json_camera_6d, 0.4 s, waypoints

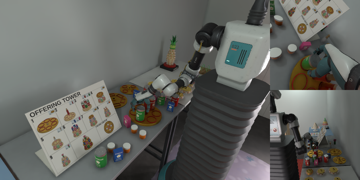R 35 120 1056, -6 87 49, -99 -10 6, 68, tips 16 5 124, 24 88 125, 6 88 125, -10 40 63, -21 39 56. Base. Camera 721, 6 -86 -50
{"arm": {"position": [0.035, 0.120, 1.056], "rotation": [-0.103, 0.483, -0.870, -0.993, -0.102, 0.061], "gripper": 0.068, "thumb": [0.016, 0.005, 0.124], "index": [0.024, 0.088, 0.125], "middle": [0.006, 0.088, 0.125], "ring": [-0.010, 0.040, 0.063], "little": [-0.021, 0.039, 0.056]}, "base": [0.000, 0.000, 0.000]}

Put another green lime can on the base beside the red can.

{"arm": {"position": [0.020, 0.095, 1.007], "rotation": [-0.104, 0.483, -0.870, -0.993, -0.102, 0.061], "gripper": 0.067, "thumb": [0.015, 0.006, 0.124], "index": [0.024, 0.089, 0.125], "middle": [0.006, 0.088, 0.125], "ring": [-0.010, 0.040, 0.066], "little": [-0.021, 0.039, 0.060]}, "base": [-0.001, 0.000, 0.000]}
